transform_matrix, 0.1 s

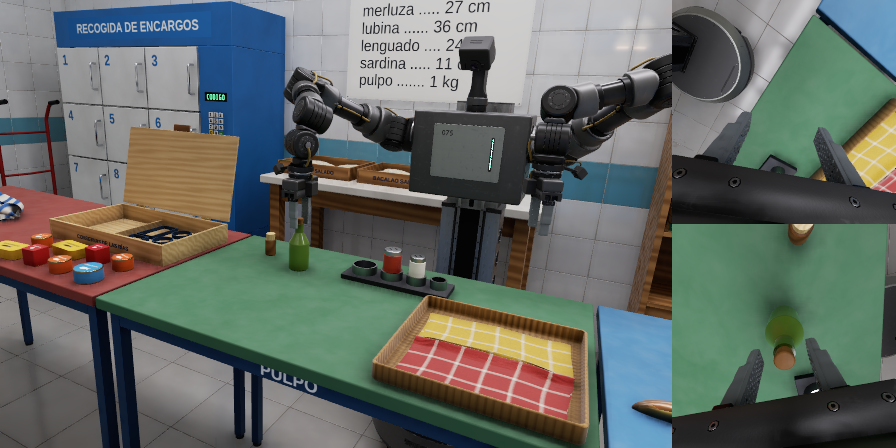R 577 -329 135, 0 0 -100, -100 0 0, 49. L 426 250 182, 0 0 -100, 93 36 0, 72. Base. Camera 1626 301 466, -86 -43 -26, -45 89 4
right matrix: 0.002 -1.000 0.002 0.577 -1.000 -0.002 0.001 -0.329 -0.001 -0.002 -1.000 0.135; gripper: 0.049
left matrix: -0.361 0.933 0.003 0.426 0.933 0.361 -0.004 0.250 -0.005 0.001 -1.000 0.182; gripper: 0.072
base: 0.000 0.000 0.000

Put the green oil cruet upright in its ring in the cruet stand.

right matrix: 0.001 -1.000 0.004 0.577 -1.000 -0.001 0.003 -0.329 -0.003 -0.004 -1.000 0.121
